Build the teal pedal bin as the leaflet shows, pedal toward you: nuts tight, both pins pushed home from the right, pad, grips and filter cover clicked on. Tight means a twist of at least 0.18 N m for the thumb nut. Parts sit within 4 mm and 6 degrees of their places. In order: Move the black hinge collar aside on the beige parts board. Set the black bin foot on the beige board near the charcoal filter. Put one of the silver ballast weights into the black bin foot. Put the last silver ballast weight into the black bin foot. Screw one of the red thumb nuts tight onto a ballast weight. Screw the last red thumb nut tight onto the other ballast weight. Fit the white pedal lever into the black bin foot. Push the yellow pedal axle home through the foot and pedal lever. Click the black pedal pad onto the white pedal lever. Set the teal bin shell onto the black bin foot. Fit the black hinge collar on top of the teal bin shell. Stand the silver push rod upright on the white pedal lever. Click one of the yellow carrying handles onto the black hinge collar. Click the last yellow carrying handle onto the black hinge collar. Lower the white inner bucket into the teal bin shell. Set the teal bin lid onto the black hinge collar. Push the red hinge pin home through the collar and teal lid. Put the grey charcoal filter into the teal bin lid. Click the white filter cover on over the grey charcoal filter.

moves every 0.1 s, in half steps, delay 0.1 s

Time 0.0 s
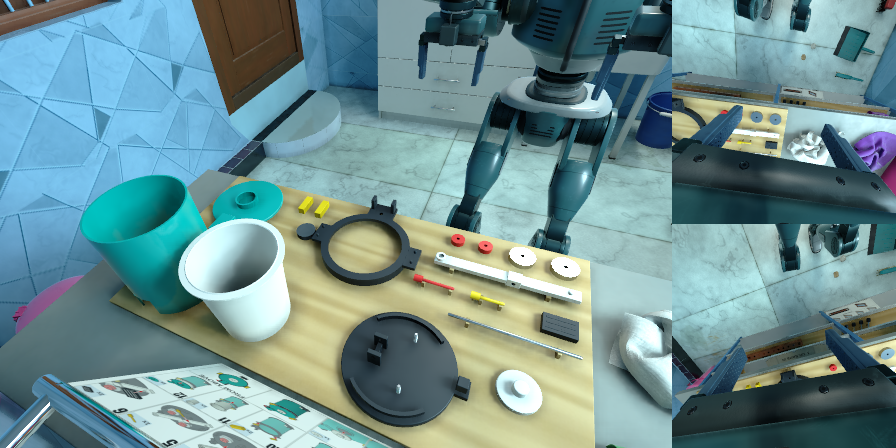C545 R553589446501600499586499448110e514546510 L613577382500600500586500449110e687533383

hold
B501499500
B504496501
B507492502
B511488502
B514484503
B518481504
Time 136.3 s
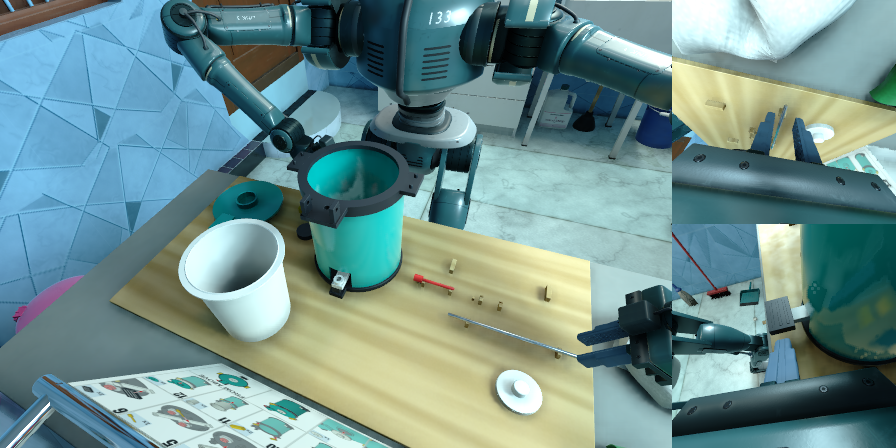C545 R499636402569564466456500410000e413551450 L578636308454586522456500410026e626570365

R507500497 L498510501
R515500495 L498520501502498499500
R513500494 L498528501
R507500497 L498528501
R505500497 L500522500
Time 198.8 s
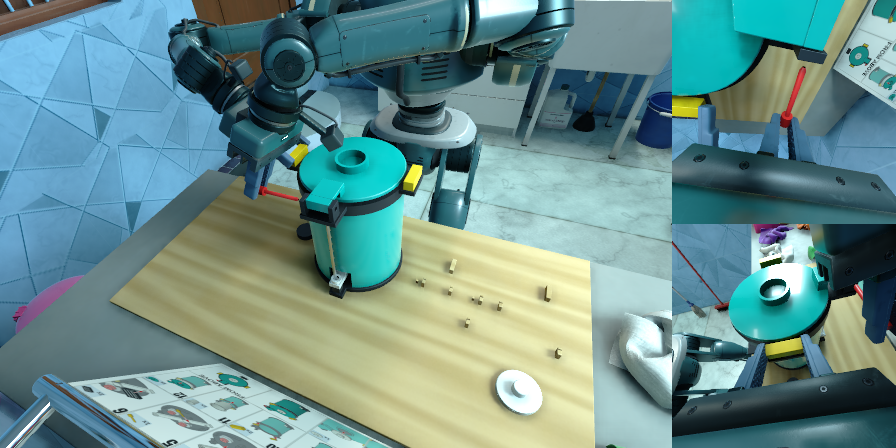C545 R473588379572560466457501410047e406564468 L458587354459591501459483411012e553535368

L511500495
L511498495
L513500494
L514500493
L516500492
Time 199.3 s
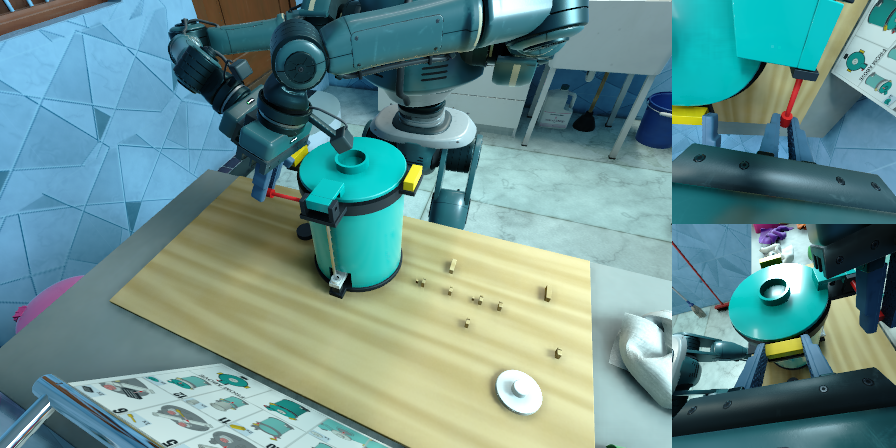C545 R473588379572560466457501410047e406564468 L461587352459591501459483410012e557535367

L511500495
hold
hold
L509500496
L518500491
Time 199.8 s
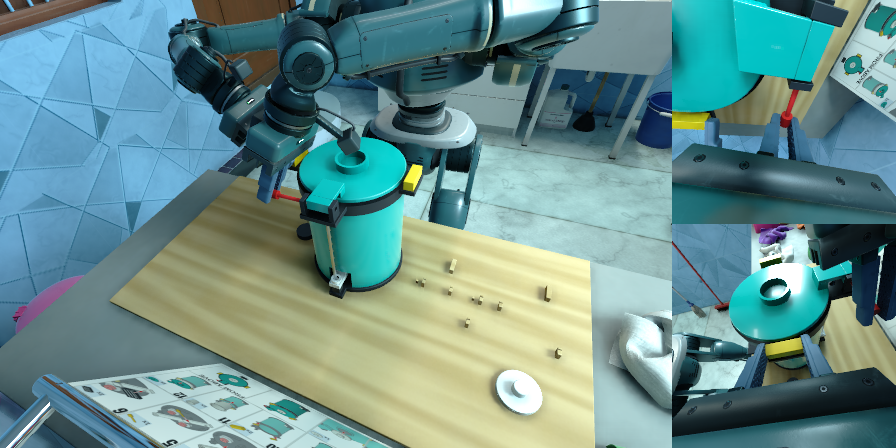C545 R473588379572560466457501410047e406564468 L463587351459591501459483411012e559534366

L523500487
L522500490
L522498490
L520498490
L520500490
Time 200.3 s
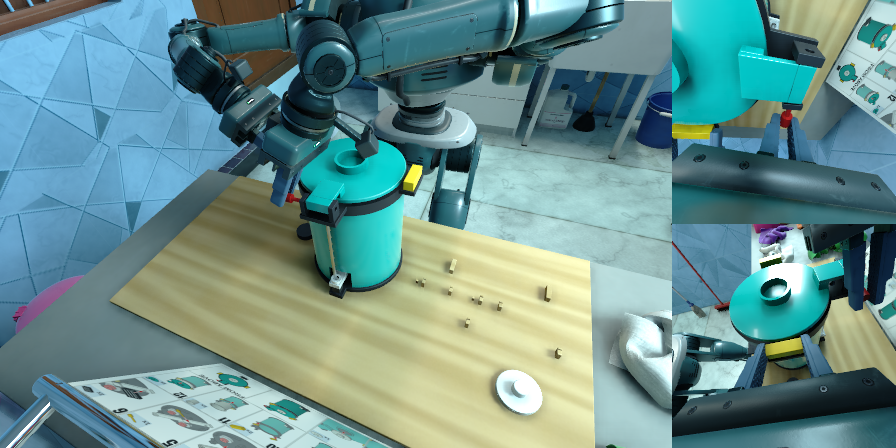C545 R473588379572560466457501410047e406564468 L469587348459591501459483410012e565534364

L520500490
L516500492
L509500496
L504500498
hold
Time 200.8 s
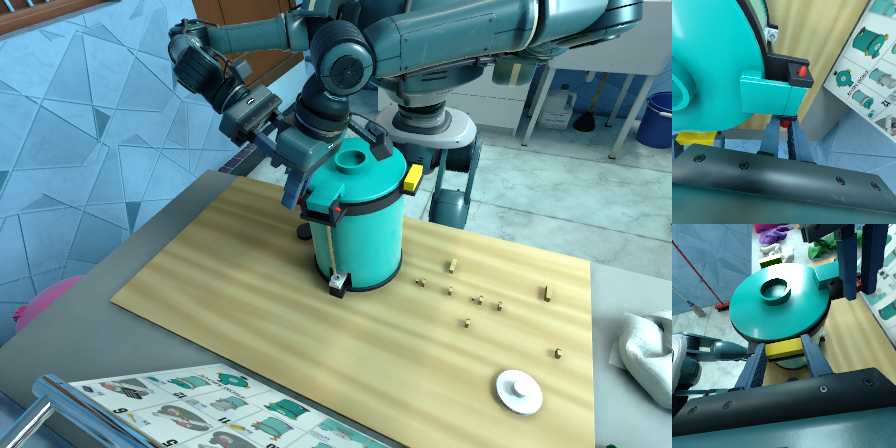C545 R473588379572560466457501410047e406564468 L472587347459591501459483411012e568534363

hold
R499500503500500500509
hold
R498500501500500500516 L502500499500500500512
hold
R500498500
